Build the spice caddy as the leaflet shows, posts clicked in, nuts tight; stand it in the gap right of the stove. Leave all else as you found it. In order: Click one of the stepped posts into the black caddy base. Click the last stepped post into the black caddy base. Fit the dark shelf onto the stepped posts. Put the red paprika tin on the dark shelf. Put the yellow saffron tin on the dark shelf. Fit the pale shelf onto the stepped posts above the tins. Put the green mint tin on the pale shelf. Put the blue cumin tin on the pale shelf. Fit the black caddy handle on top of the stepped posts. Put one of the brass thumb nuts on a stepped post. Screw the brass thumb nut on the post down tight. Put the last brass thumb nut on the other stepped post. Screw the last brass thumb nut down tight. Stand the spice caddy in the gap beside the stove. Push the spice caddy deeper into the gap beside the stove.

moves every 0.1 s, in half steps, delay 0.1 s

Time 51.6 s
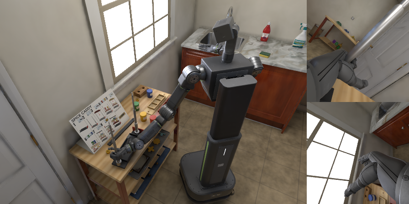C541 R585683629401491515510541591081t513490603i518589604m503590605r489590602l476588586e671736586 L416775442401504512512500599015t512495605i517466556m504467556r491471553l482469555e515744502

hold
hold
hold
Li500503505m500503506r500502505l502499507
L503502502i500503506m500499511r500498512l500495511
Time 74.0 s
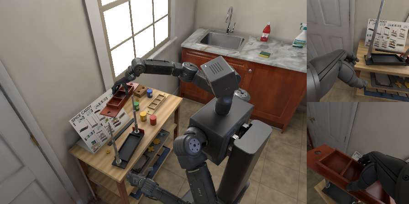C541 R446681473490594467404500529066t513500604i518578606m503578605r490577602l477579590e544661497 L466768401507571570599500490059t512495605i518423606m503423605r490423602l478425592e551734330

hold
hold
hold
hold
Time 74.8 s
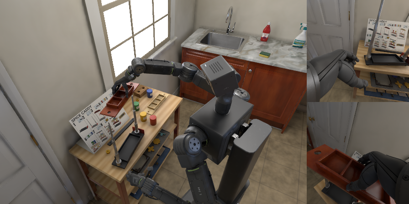C541 R446681473490594467404500529066t513500605i518578606m503578605r490577602l477579590e543661497 L466768402507571570599500490059t512495605i518423606m503423605r490423602l478425592e551733330

hold
R501502498500502500500
R498508496500506500500e499496494
R496516495e499494494
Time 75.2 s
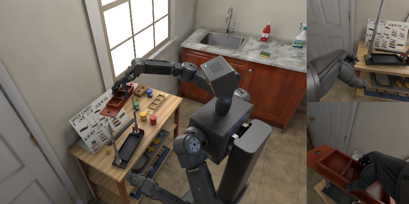C541 R445681473490594467404500529066t513500605i518578606m503578605r490577602l477579590e543661497 L466768401507571570599500490059t512495605i518423606m503423605r490423602l478425592e551733330

R497520493500506500500e498496496
R499522494e503500500
R501522496499504502500e499500502
R501524498e505498504
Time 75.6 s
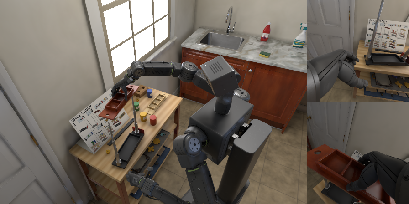C541 R444685472489594468405500532066t513500605i518578606m503578605r490577602l477579590e543661496 L466768401507571570599500490059t512495605i518423606m503423605r490423602l478425592e551733330

R503524500e502500504
R504524501e502504504
R503522500
R504516501
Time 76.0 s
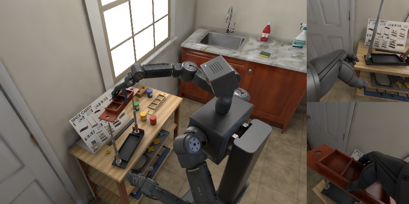C541 R444689472489594467406500533066t513500604i518578606m503578605r490577602l477579590e544661497 L466768401507571570599500490059t512495605i518423606m503423605r490423602l478425592e551733330

hold
hold
hold
hold
R501508498504500501500
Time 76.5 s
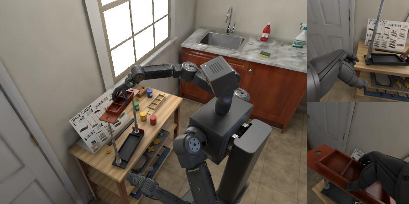C541 R444691472489594467406500533066t513500605i518578606m503578605r490577602l477579590e544662498 L466768401507571570599500490059t512495605i518423606m503423605r490423602l478425592e551734330

R500518497507500500500
R500528497507498500500
R501536498
R503546500
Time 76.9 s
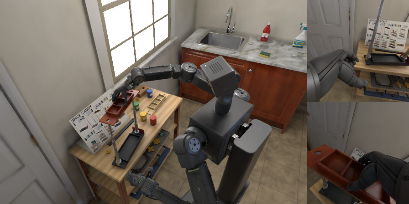C541 R443695471489595470405499533066t513500605i518578606m503578605r490577602l477579590e543663497 L466768401507571570599500490059t512495605i518423606m503423605r490423602l478425592e551734330

R503560500502500501500
R504576501
R506592499
R506600499
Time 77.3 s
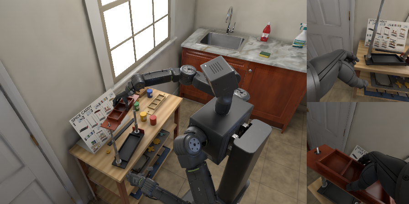C541 R443708472489595471405498532066t513500605i518578606m503578605r490577602l477579590e543670499 L466768401507571570599500490059t512495605i518423606m503423605r490423602l478425592e551734330

R504604498
R504602498
R504596498e500572497
R506580499e498566496
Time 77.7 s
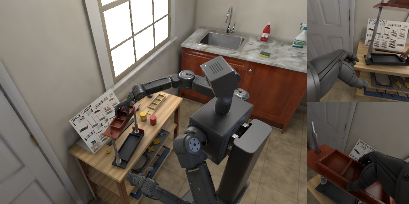C541 R443723471489595471405499532066t513500605i518578606m503578605r490577602l477579590e543677499 L466768401507571570599500490059t512495605i518423606m503423605r490423602l478425592e551734330

R504560501e499554494
R504534501t498551488r500492500l502496501
R503514500
hold
